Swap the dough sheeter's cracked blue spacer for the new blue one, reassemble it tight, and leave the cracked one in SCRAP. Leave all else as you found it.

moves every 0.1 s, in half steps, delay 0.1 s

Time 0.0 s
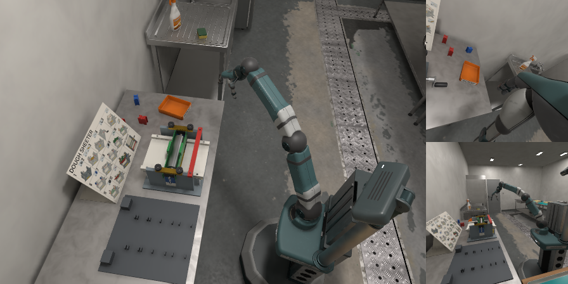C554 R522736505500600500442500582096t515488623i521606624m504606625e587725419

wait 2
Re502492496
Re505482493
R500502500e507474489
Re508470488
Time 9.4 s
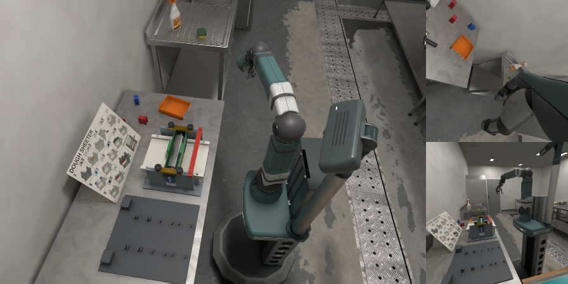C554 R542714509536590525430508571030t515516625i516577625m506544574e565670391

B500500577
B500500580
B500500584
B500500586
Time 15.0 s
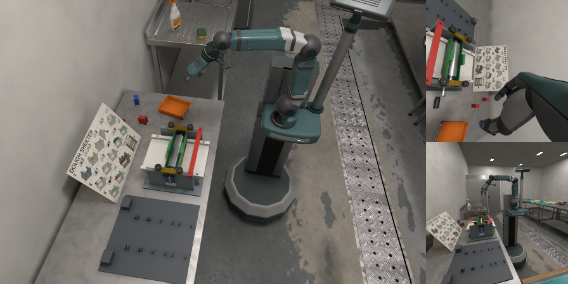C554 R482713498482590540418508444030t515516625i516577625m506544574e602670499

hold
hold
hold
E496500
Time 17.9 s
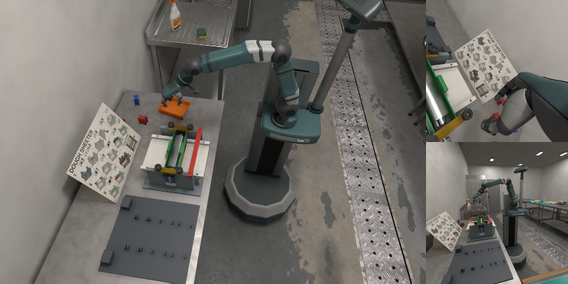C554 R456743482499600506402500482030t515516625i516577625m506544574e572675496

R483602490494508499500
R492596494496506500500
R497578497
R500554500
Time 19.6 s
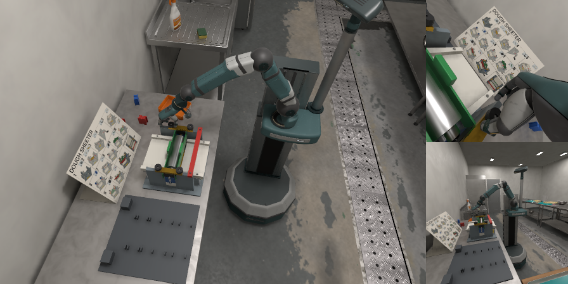C554 R448777480500600502401500488035t517511625i516577625m506544574e555683494

R489500530t496508499
R492500514499502502500t495511499
Rt497512499
Rt499512499
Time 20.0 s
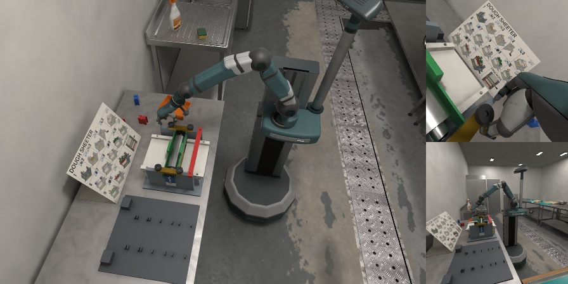C554 R446777484500600502400500491036t513510624i516577625m506544574e553684495

Rt501512499
Rt502512499
R495498506500502500500t504512499
R491498516
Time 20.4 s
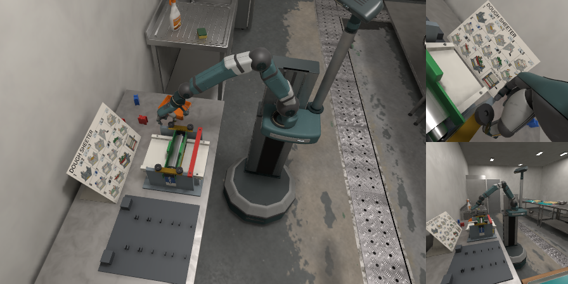C554 R446777485500600502400500491032t511514624i516577625m506544574e553684495

R474498508t506510500
R457498489
R462500463500494500500t505503500
R487500446500490500500t503498500
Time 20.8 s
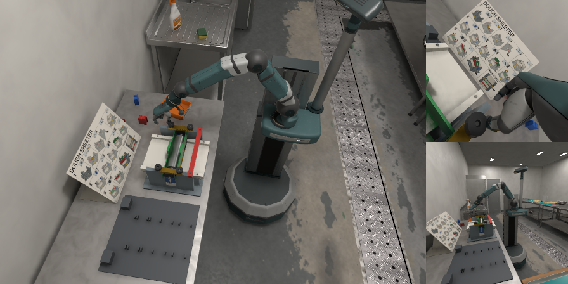C554 R440777484500600502400500491021t515524624i516577625m506544574e550687495

R520498452499492502500t501494501
R546498471499494502500t499492501
R551500504500500500500t498492501
R543500535500506500500t497490501
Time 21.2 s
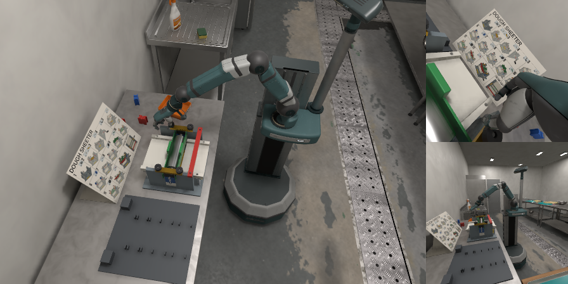C554 R445776476500600502401500486023t519523624i516577625m506544574e551686493

R515500553500508500500t495491500
R481500555501510498500t490493500
R455500530t491499499
R445500499500500500500t493503499
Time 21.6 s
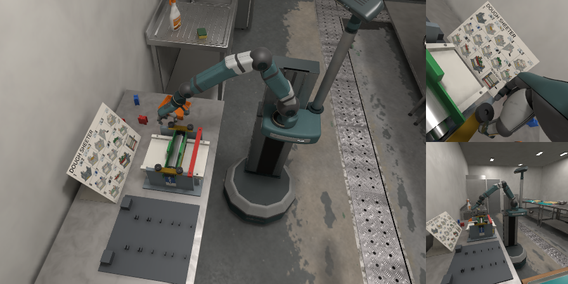C554 R446776486500600501400501492036t515509625i516577625m506544574e554684495

R460500467502494501500t498504500
R486498448499490502500t502506500
R518500451499492502500t507506501
R548502467500494500500t511501501
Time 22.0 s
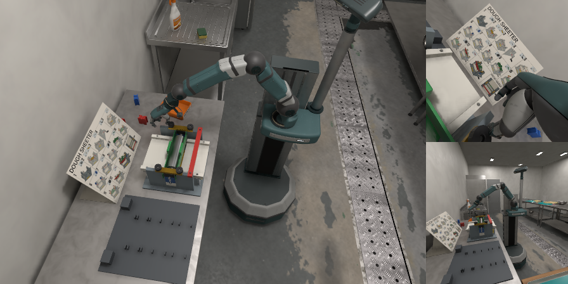C554 R439776479500600502401500487027t505519623i516577625m506544574e548688494

R558504502500500500500t511494502
R549504538500506500500t507488502
R515502558498510499500t501488501
R482500558500512500500t495490500
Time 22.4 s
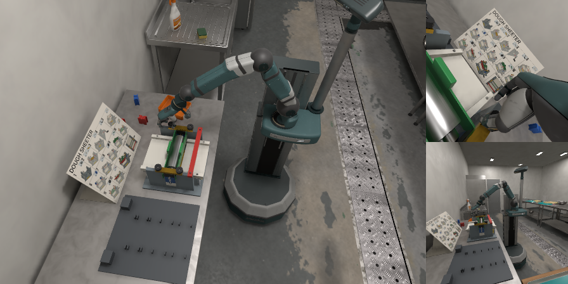C554 R448776479499600502401500487024t523521624i516577625m506544574e554684494

R456502533500506500500t492496500
R445500501500500500500t491504500
R458500467500494500500t495509500
R483500446500490500500t501513500
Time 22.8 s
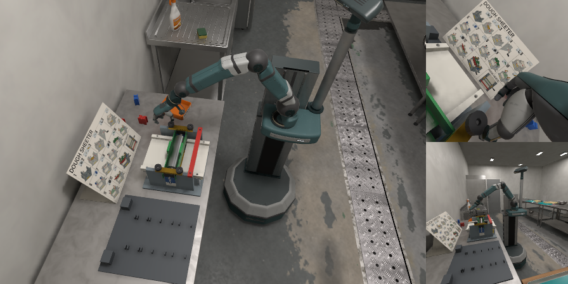C554 R440776485500600502400500491041t509504624i516577625m506544574e550686495

R517500448500492500500t509512501
R549502465500496500500t514505501
R557504504499502502500t512497501
R547502541499506502500t507492501
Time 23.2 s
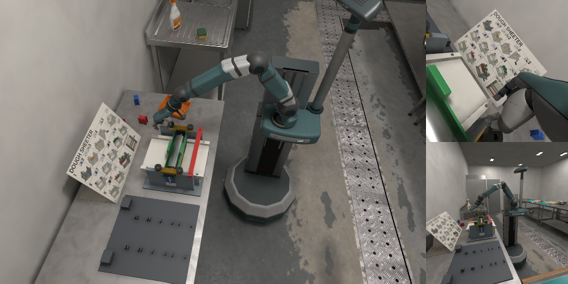C554 R445776475500600502401501485021t516525623i516577625m506544574e551686492

R515502558500510500500t502492501
R480502557500510500500t496492501
R456502535500506500500t494496501
R443502505t492505500
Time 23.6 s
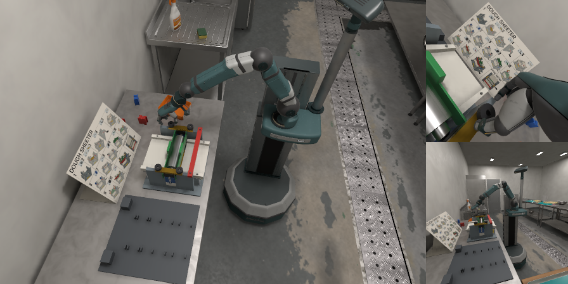C554 R447776484500600502400500491037t526509624i516577625m506544574e554684495

R454500470500496500500t493513500
R479500444500490500500t499518500
R515500448500492500500t508516500
R550502468499496502500t512507501
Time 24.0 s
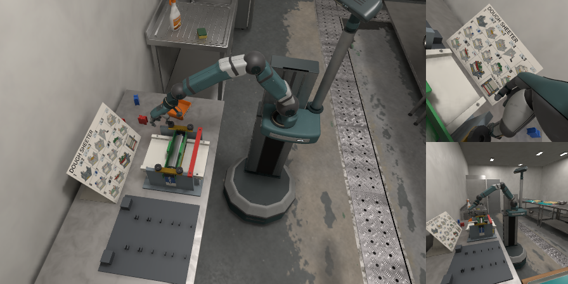C554 R439776479500600502401501487026t506520623i516577625m506544574e548688494

R557502506499502502500t510499501
R546502539500506500500t506494501
R514502555500510500500t501492501
R482502558500510500500t495490501
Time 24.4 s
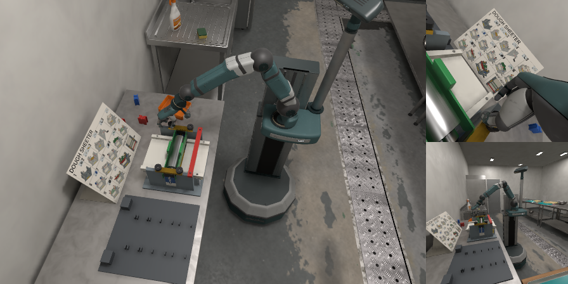C554 R448776479500600502401500488021t527525623i516577625m506544574e555683494

R457502540t488492501
R440502510t485502500
R451502473500496500500t487514500
R479502444499490502500t496518500
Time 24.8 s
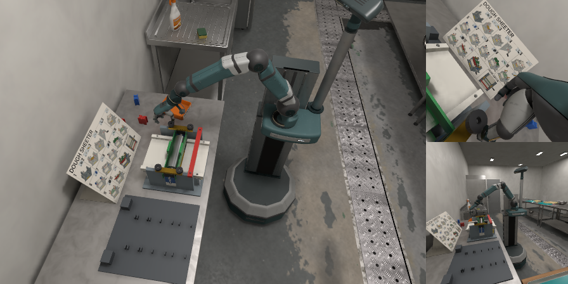C554 R440776485500600502400501491042t511503624i516577625m506544574e550686495

R518500447501490503500t505515500
R551502466500494500500t510506501
R557504506498502499500t508498501
R546504539500508500500t504493501
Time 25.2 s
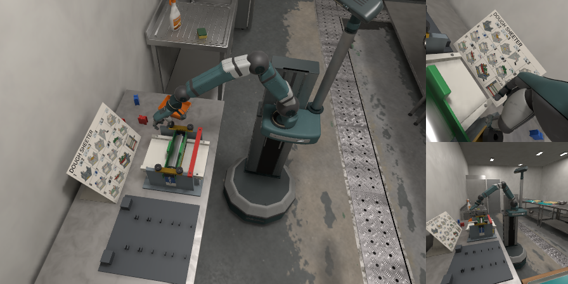C554 R445775476500600502401501485020t514526623i516577625m506544574e551686493

R514502557500510500500t499492501
R479500556500510500500t495494500
R453500531t494501500
R443502500500500500500t497506500
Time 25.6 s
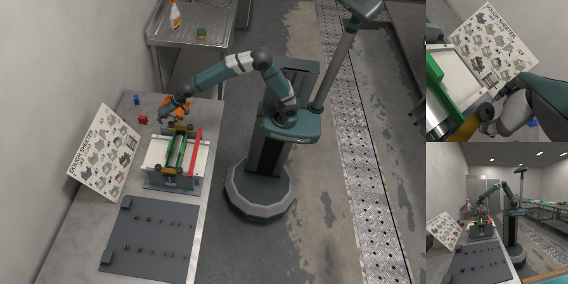C554 R447776485500600502400500491035t517511625i516577625m506544574e554684495

R462500467500494500500t500505500
R488500449499490502500t503504500
R520500452499492502500
R548502471500494500500t505497500
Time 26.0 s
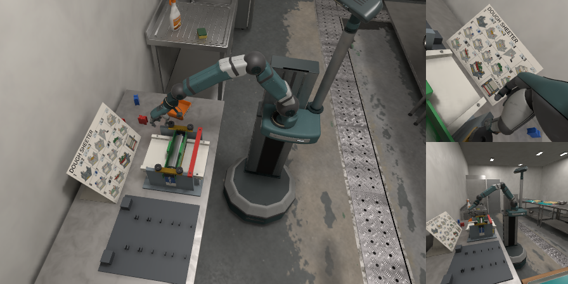C554 R439775478500600502401500487025t512521624i516577625m506544574e548688494

R561500506500500500500t503495500
R558498537500506500500t500494500
R540498538500506500500t497495500
R518498519t497497500
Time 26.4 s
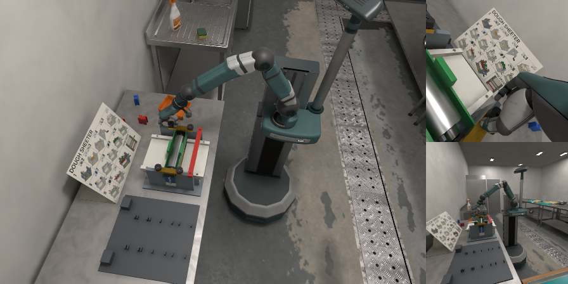C554 R450775481500600502401500488029t518517624i516577625m506544574e556683494

R505500504t498499500
Rt499501500
Rt499503500i499498500
Rt500505500i500495500
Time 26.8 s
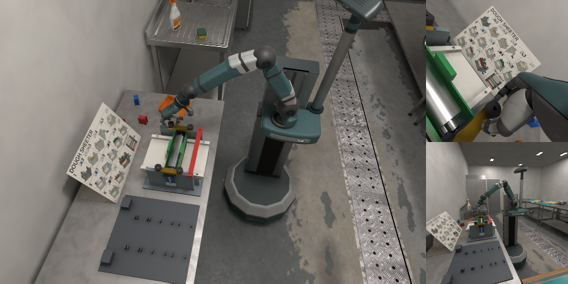C554 R451775482500600502401500489030t515515624i516577625m506544574e558681495

Ri500495500
Rt500504500i500495500
Rt500504500i500495500
Ri500495500
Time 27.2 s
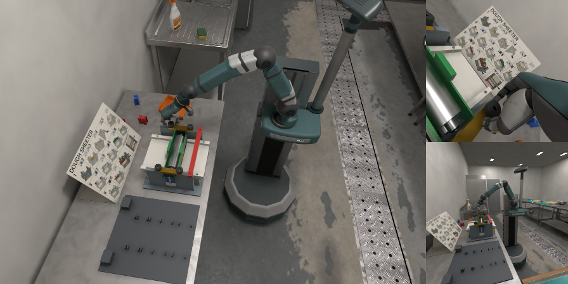C554 R451775482500600502401500489023t515520624i515572626m506544574e558681495

Rt500503500i500495500
Rt500503500i500495500
Rt500504500i500495500
Ri500494500
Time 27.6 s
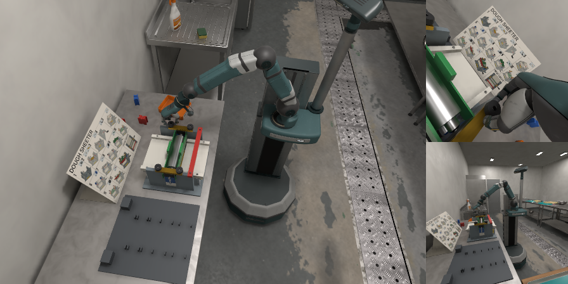C554 R451775482500600502401500489017t516523624i516567626m506544574e558681495

Ri500495499
Rt500508498i501490497m500500497
Rt501515497i502485495
Rt501515496i502485495m500500497
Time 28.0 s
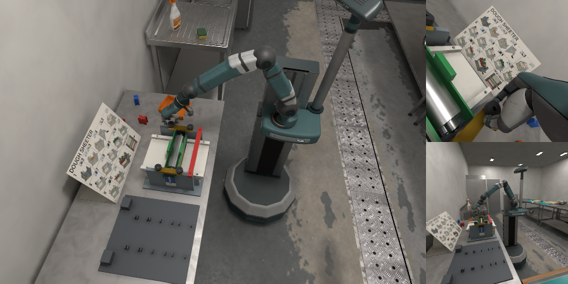C554 R451775482500600502401500489016t516524624i515564626m506544573e558681495

Rt501517496i503484495m500500497
Rm500500497
Rm500500497
Rm500500497
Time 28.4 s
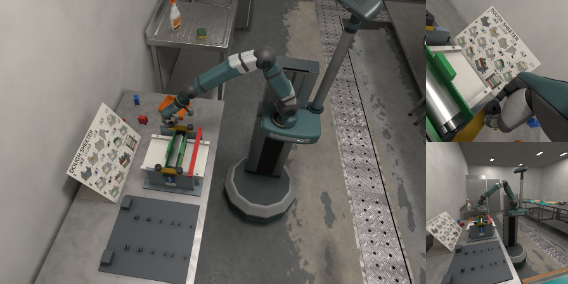C554 R451775482500600502401500489015t516525624i516564626m506544570e558682495

hold
Ri501484495m500500497
R500488500
R500472500m500500497
R499466497
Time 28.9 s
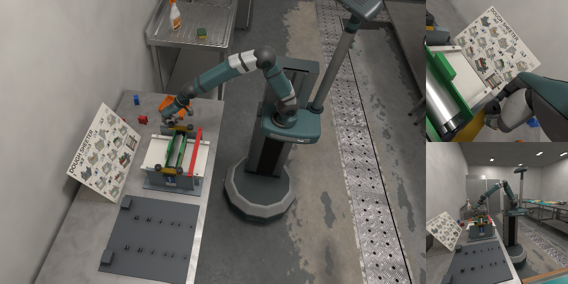C554 R451775482500600502401500489015t515525624i515564626m506544566e558681495

R494472495
R480496486500498500500m500501498
R463520474500496500500
R447542462500494500500
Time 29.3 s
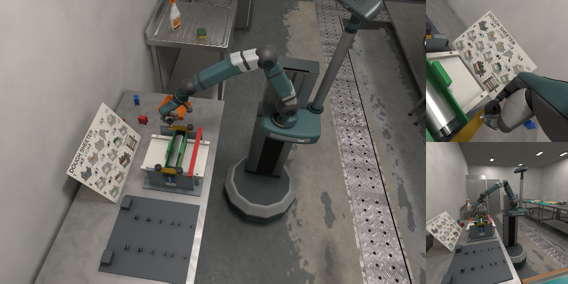C554 R450769481500600502401500488015t515525624i515564625m506544564e558681494

R437554456500494500500
R433560454500494500500
R437560456499494502500
R456556467499496502500
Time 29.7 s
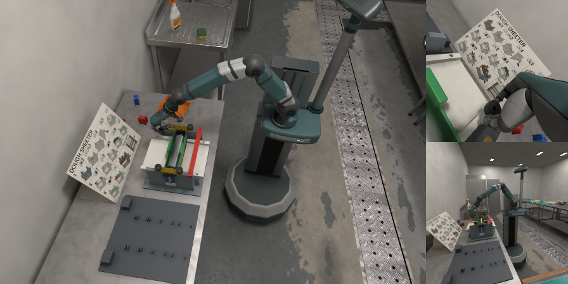C554 R437780472501600502401501484015t515525624i515564625m506545562e545691491

R476550480
R493532492
hold
hold
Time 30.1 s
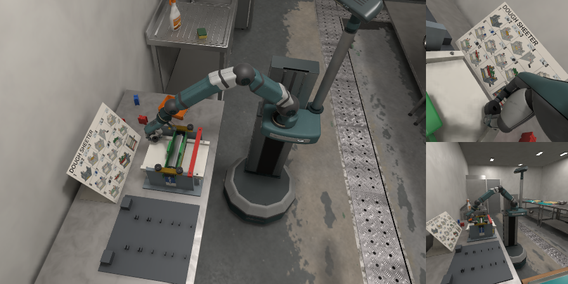C554 R431789468500600502402501482015t515525624i515564625m506545562e537699488

hold
R499512502
R501522503
R501524503
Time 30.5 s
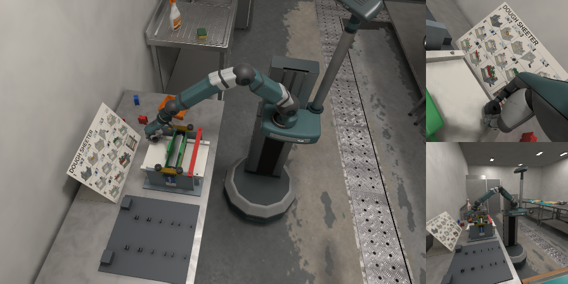C554 R431791468500600502402500482015t515525624i515564625m506545562e537699488

R502518501
R500510500
R500504500
hold
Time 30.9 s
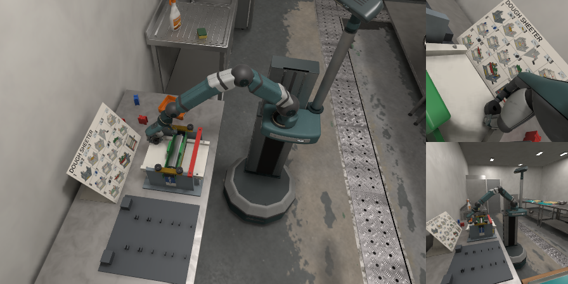C554 R431795468500600502402500482015t515525624i515564625m506545562e536700488

hold
Rt500512497i502488496
Rt500504499i501496499
Rt500499500i500501500
Rt500497500i500503500
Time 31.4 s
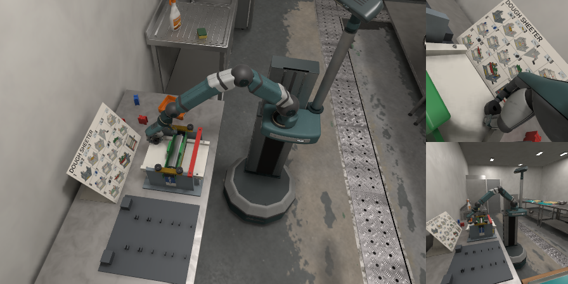C554 R431795468500600502402500482016t515525624i515565625m506545562e536700488

Rt500495500i500505500
Rt500489500i500514500m500499505
Rt500492500i500511500m500498507
Rt500496500i500507500m500498508
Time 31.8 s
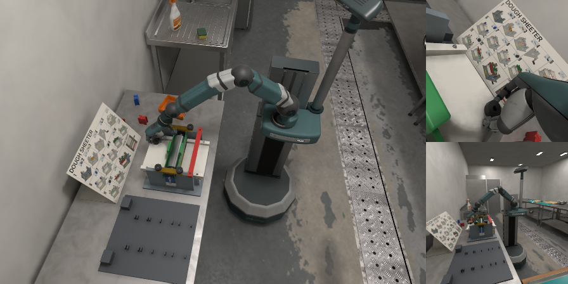C554 R431795468500600502402500482024t515519624i515571626m506545563e536700488

Rt500501500m500500506
Rm500500505
R500496500t500501500
R502478501m500500502
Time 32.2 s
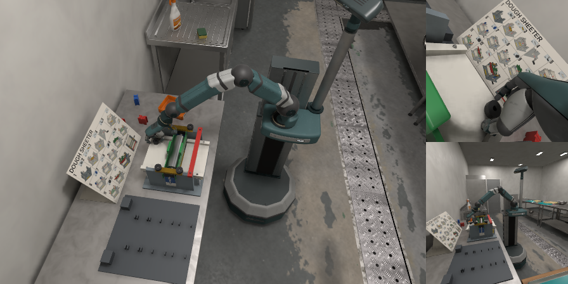C554 R431795468500600502402500482030t515516624i515578626m506543572e536700488

R506454501
R523430504
R539418507
R559422511
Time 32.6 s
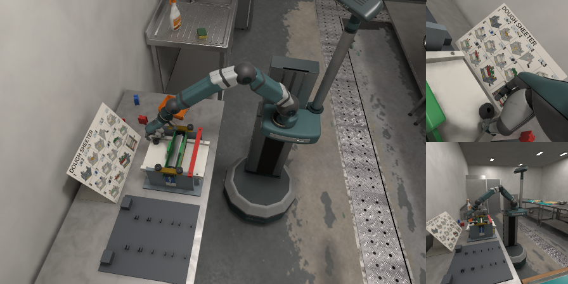C554 R433787468500600502402500482030t515516624i515578626m506543574e540696489

R577436513
R588452514
R594460516
R595466517
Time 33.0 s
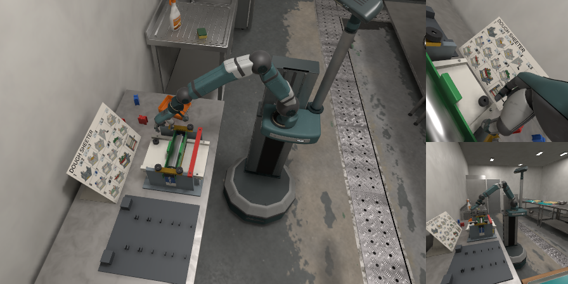C554 R448773471499600502402499482030t515516624i515578626m506543574e555683491

R595466517
R592468516501500498500
R584472514
R563488511
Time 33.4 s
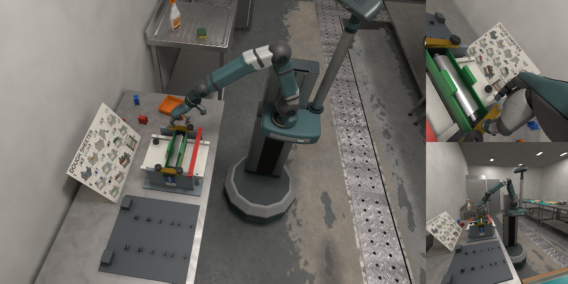C554 R465766474499600502402499482030t515516624i515578626m506543574e574674494

R541504508
R520524505
R506534501
R500524500
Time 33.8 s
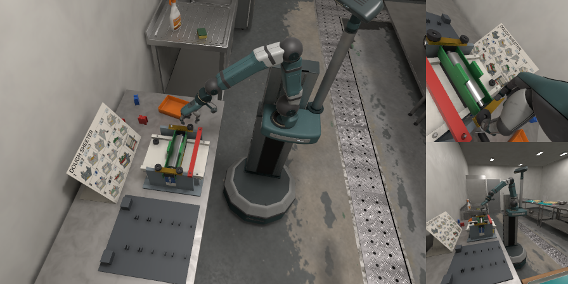C554 R477766476499600502402500482030t515516624i515578626m506543574e583672496

hold
hold
R500500500
R500504500
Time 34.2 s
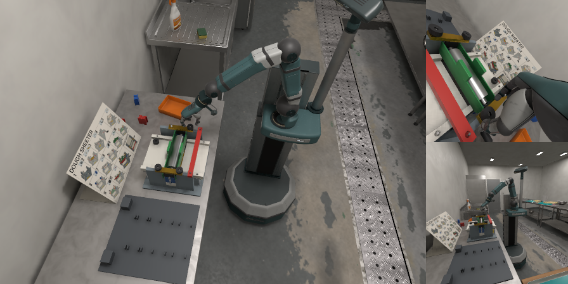C554 R477769476500600502402500482030t515516624i515578626m506543574e581672496

R499518497
R499532497
R500538500
R496534500
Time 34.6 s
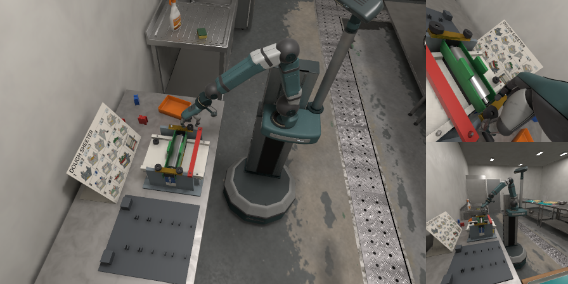C554 R477771476500600502402500482030t515516624i515578626m506543574e579673495

R481520498
R465508499
R468502516500504500500
R478500534500508500500
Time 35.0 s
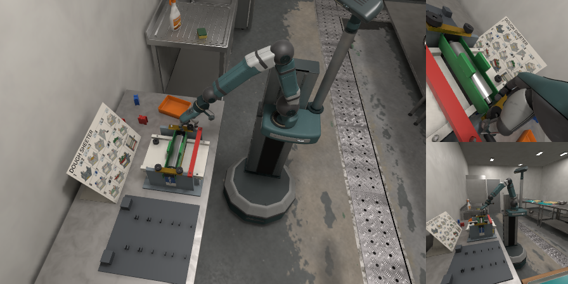C554 R474777476500600502402500482032t516514624i515578626m506543574e573675494

R487500529499506502500t496508500
Rt495511500
Rt497512500
R497500501t499513499
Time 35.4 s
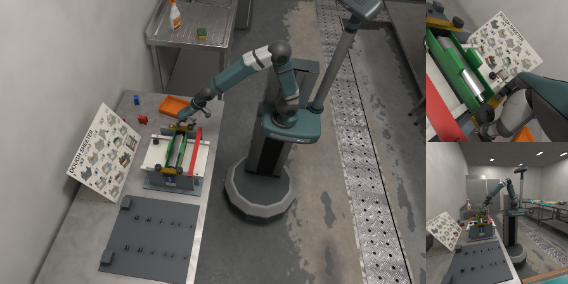C554 R471777480500600502401500486037t514509625i515577626m506543574e572675495

Rt501512499
Rt503512499
R495500506500502500500t504512499
R491500516500504500500t505511499
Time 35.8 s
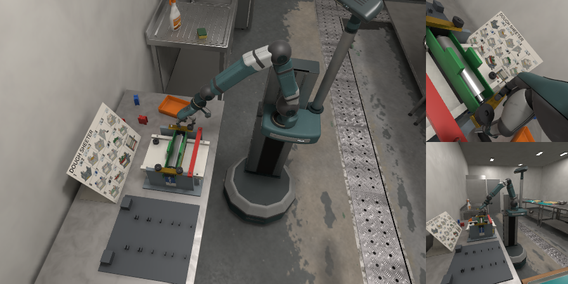C554 R471777481500600502401500486032t511514624i515578626m506543574e572675495

R475500511t506511499i500500499
R457500493500500500500
R459500468500496500500t505505500
R483500446500490500500
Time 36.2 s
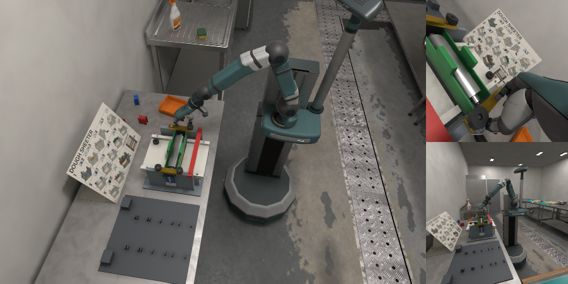C554 R467777482500600502401500487024t513521624i515577625m506543574e568676495

R517498448500490500500t505499501i500500501
R545496468499492502500t501495501
R552498497499498502500t498493501
R545500532500506500500t497490501
